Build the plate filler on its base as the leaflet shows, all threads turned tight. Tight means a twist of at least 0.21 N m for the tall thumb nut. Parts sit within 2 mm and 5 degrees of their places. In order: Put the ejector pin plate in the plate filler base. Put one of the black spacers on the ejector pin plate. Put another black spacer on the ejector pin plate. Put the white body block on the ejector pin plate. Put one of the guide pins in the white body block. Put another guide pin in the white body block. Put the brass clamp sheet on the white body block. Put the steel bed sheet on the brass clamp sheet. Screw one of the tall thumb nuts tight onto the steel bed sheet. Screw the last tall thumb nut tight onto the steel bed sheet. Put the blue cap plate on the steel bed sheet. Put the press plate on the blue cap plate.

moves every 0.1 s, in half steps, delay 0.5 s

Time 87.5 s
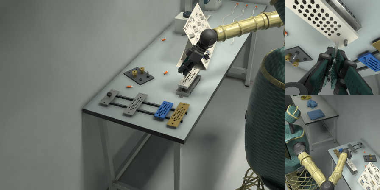C536 R543751654446584502497500400007e689693684

hold
R500504497501500498500
R500510497
R500510497
R500510497
R498510499
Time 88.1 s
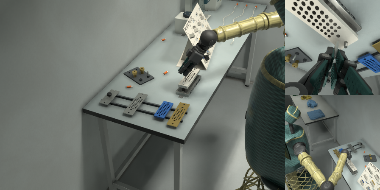C536 R543751654446584502497500400007e689693684

R500510500
R500508500
R501506498
R500506497
R498506499e499506502
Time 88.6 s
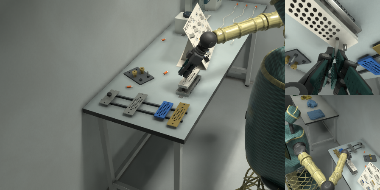C536 R543754653447585503497501400007e689693684

R500506500e500508500
R501506498
R501506498
R500508497
R500508497
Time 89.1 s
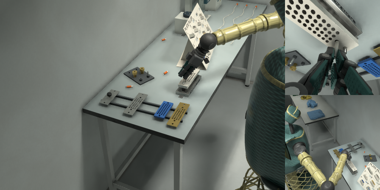C536 R543756654447585503497501400007e688694684

R500504500
R500502500
hold
hold
hold
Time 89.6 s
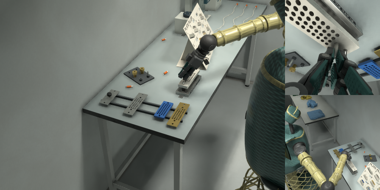C536 R543758654447585503497501400007e688695684

R500500497503500500510
hold
R500500500500500500500
R500500500
R501490498
R500474497
R494454501
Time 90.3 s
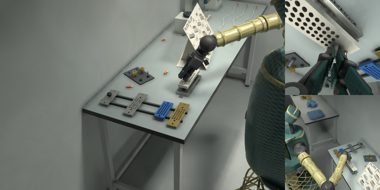C536 R543759654447585503497502400008e688695684

R489440507500502500500
R475436519500508500500
R457444532500512500500
R437460545500516500500
R424478555500522500500e424484516
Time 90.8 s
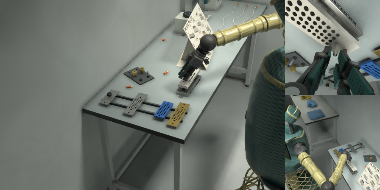C536 R543757654447585503497502400017e688694684

R418492563500524500500
R417502564500524500500
R418508563500526500500
R418516563502526501500
R421526562502524501500e418502504
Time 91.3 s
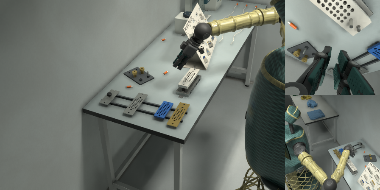C536 R532741662448585508486501401017e676689687

R423536559502524501500e422508502
R432548554502520501500e429510500
R447556542502516501500e440512499
R463558527502512501500e460518499
R482550514
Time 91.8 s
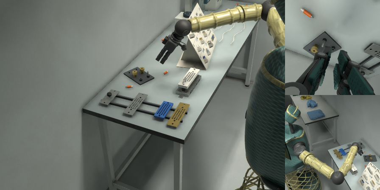C536 R511743678451585518466500406017e658685689

R493538505502502501500
R499524502
R500514500
hold
hold
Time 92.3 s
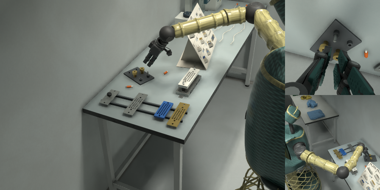C536 R495755691454585526451500413017e640688689

hold
hold
hold
R492512504
R484524508500502500500
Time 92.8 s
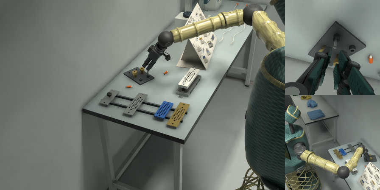C536 R494762692454585527450501413017e638690689

R485532506
R490530503
R499524502
R500516500
hold
R500502497
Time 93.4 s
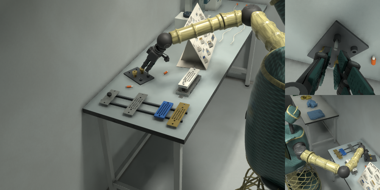C536 R492765693454585527449500414017e636691689

R500498497500500500483
R501498498
hold
hold
hold
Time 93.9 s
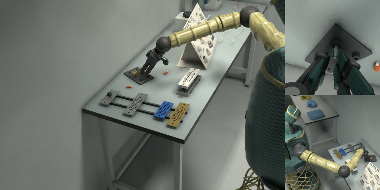C536 R491770693454585527449501414017e634693689

hold
R498482499e507500501
R498464499e507492501
R501450498e507486501
R501444498e510480500
R508438496e517480501
R519430495500504500500e524480501
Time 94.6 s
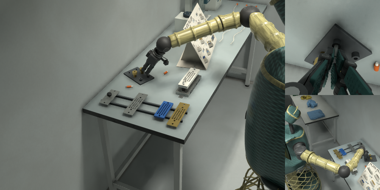C536 R491770693454585527449500414007e634693689

R546430490500508500500
R572436486500512500500
R590450482500516500500
R599464481498518499500e584502500
R603474479498518499500
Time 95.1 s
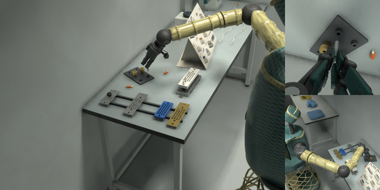C536 R492757693454584527449500414007e637689689

R607482480500518497500
R609490478500518497500
R609496478500518497500
R609506478498520499500
R604512480500518500500
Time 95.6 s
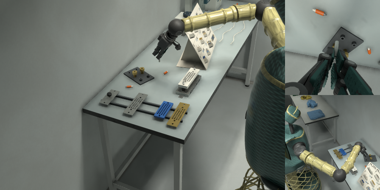C536 R512742689457584533439500420007e655685689

R592524483501516498500
R572534486500514497500
R543542491
R518542496
R505534497500502500500
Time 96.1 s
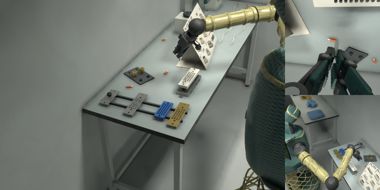C536 R544740683464584540425499433007e685690685

R501520498
hold
R498500499
R498500499
hold
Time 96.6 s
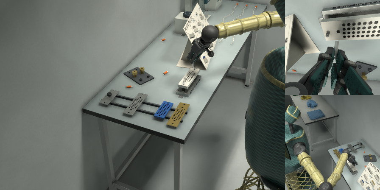C536 R557749681468585542421500439007e693693682

hold
hold
R501502498
R500506500497498500500
R500508500
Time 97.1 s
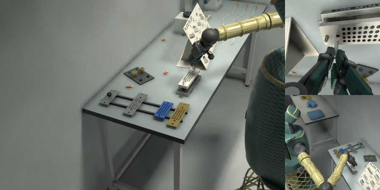C536 R557751681468585543420500440007e693693682

R501510498
R501512498
R500510497
R498508499
R500508500
R500506500
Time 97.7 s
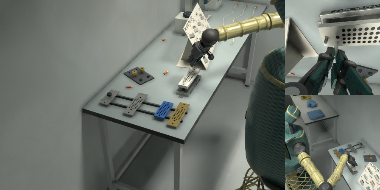C536 R557753681467585541421499439007e693694682

R500504497
R500504497
R500506497
R500506500
R501510498498500499500
